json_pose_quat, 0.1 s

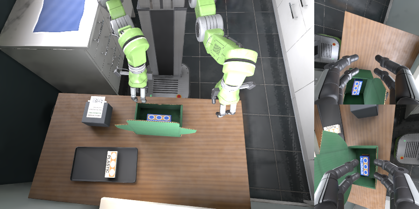R 473 -48 1041, 28 -4 -96, -96 -1 -28, 34, tips 19 -25 146, 18 25 146, -18 25 146, -18 -25 146. L 510 280 1041, 16 4 -99, 96 21 16, 38, tips 18 27 147, 18 -27 147, -18 -27 147, -18 27 147. Base. Camera 757 99 1717, -34 -10 -94, -8 99 -8
{"right": {"position": [0.473, -0.048, 1.041], "rotation": [0.086, -0.700, 0.700, -0.116], "gripper": 0.034, "thumb": [0.019, -0.025, 0.146], "index": [0.018, 0.025, 0.146], "middle": [-0.018, 0.025, 0.146], "ring": [-0.018, -0.025, 0.146]}, "left": {"position": [0.510, 0.280, 1.041], "rotation": [0.048, 0.624, 0.777, 0.064], "gripper": 0.038, "thumb": [0.018, 0.027, 0.147], "index": [0.018, -0.027, 0.147], "middle": [-0.018, -0.027, 0.147], "ring": [-0.018, 0.027, 0.147]}, "base": [0.000, 0.000, 0.000]}

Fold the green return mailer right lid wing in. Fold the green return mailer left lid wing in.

{"right": {"position": [0.490, -0.098, 1.051], "rotation": [0.076, -0.701, 0.700, -0.113], "gripper": 0.037, "thumb": [0.019, -0.027, 0.147], "index": [0.018, 0.027, 0.147], "middle": [-0.018, 0.027, 0.147], "ring": [-0.018, -0.027, 0.147]}, "left": {"position": [0.534, 0.235, 1.062], "rotation": [0.056, 0.667, 0.740, 0.061], "thumb": [0.018, 0.027, 0.146]}}
